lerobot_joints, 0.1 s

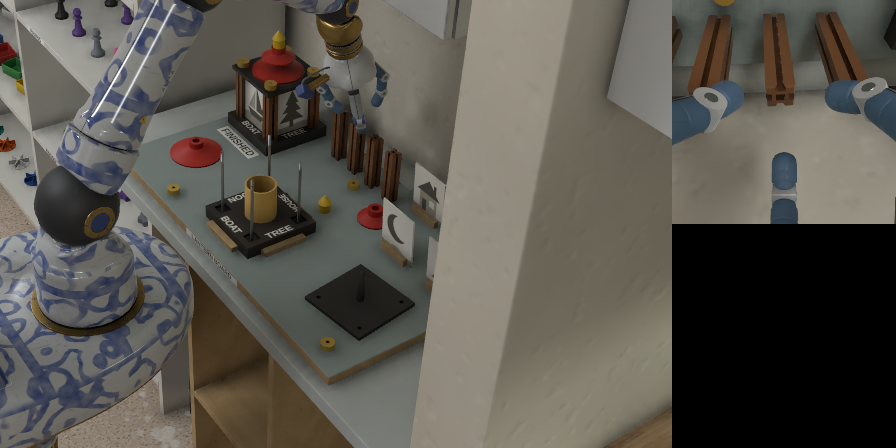R joints -7 31 6 90 -4 40 -45, 628 119 144, 31 7 -95, 47 85 22, 56, tips 0 -36 146, 32 18 146, -31 18 146. Torso joints 550. Base. Camera -397 -1144 1173, 49 62 -62, 81 -58 5
{"j1.pos": -7.5, "j2.pos": 31.2, "j3.pos": 5.7, "j4.pos": 90.4, "j5.pos": -4.0, "j6.pos": 39.8, "j7.pos": -44.9, "grip.pos": 40, "thumb_x.pos": 0.0, "thumb_y.pos": -35.9, "thumb_z.pos": 146.3, "index_x.pos": 31.5, "index_y.pos": 18.3, "index_z.pos": 146.2, "middle_x.pos": -31.3, "middle_y.pos": 18.3, "middle_z.pos": 146.5, "t1.pos": 550.3, "forward.pos": 0.0, "left.pos": 0.0, "turn_left.pos": 0.0}

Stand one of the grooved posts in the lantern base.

{"j1.pos": -7.4, "j2.pos": 31.0, "j3.pos": 5.7, "j4.pos": 91.1, "j5.pos": -4.0, "j6.pos": 39.1, "j7.pos": -44.9, "grip.pos": 40, "thumb_x.pos": 0.0, "thumb_y.pos": -35.6, "thumb_z.pos": 146.3, "index_x.pos": 31.2, "index_y.pos": 18.0, "index_z.pos": 146.2, "middle_x.pos": -31.1, "middle_y.pos": 18.0, "middle_z.pos": 146.4, "t1.pos": 550.4, "forward.pos": 0.0, "left.pos": 0.0, "turn_left.pos": 0.0}
